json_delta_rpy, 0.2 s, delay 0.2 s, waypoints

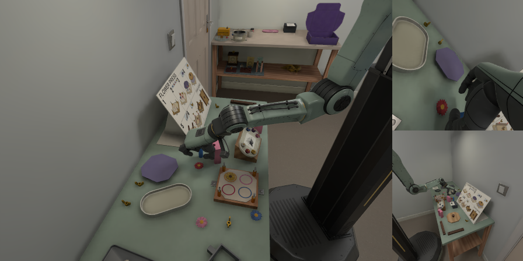R 612 -48 61, -9 -23 -97, 91 -40 2, 24, tips 22 26 129, 23 86 130, 8 53 89, -13 48 79. Base. Camera 704 552 677, -11 -77 -62, -98 17 -4

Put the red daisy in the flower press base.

{"arm": {"position": {"x": -0.8, "y": -3.8, "z": -38.6}, "rotation": {"roll": 0.1, "pitch": -0.1, "yaw": -0.1}, "grip": 0.25, "thumb": {"thumb_x": -1.0, "thumb_y": -3.0, "thumb_z": 0.0}, "index": {"index_x": -1.0, "index_y": 3.0, "index_z": 0.0}, "middle": {"middle_x": 0.0, "middle_y": 0.0, "middle_z": -0.5}, "ring": {"ring_x": 0.0, "ring_y": -0.1, "ring_z": -0.7}}}
